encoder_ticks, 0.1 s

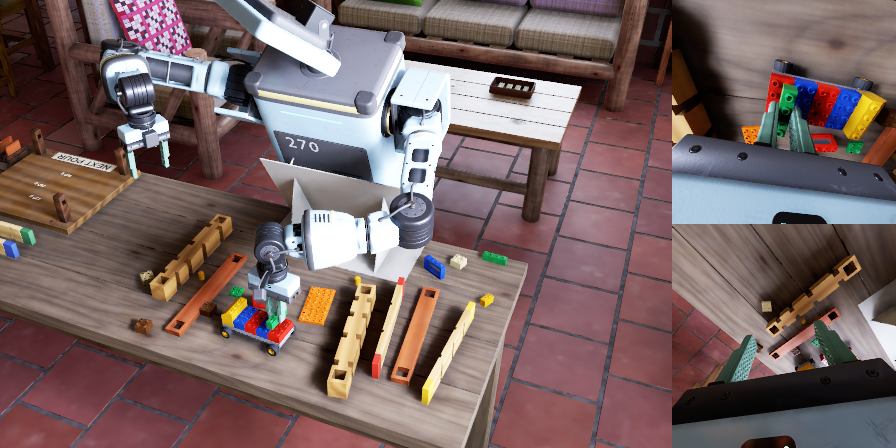R joints 148 69 -108 123 107 -97 -10, 385 -336 309, 1 -3 -100, -88 47 -2, 75. L joints 98 20 -86 84 77 -87 59, 528 77 86, 0 -1 -100, -8 -100 1, 15. Torso joints 441. Base. Camera 1609 740 1244, -74 -34 -58, -41 91 -2
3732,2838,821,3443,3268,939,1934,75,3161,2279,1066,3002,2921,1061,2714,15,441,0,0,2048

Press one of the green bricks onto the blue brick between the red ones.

3732,2838,821,3443,3268,940,1934,75,3156,2263,1066,2985,2915,1065,2729,0,442,0,0,2048
